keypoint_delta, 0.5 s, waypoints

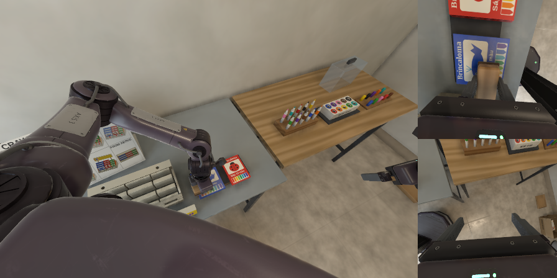R 536 480 211, 14 92 36, 96 -22 20, 110. L -29 704 246, 0 100 1, 40 1 -92, 43. Base. Head 21 55. Camera 773, 0 82 57, 100 0 0

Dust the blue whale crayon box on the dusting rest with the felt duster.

R501501500 L561504527495499509503500491 B500500500
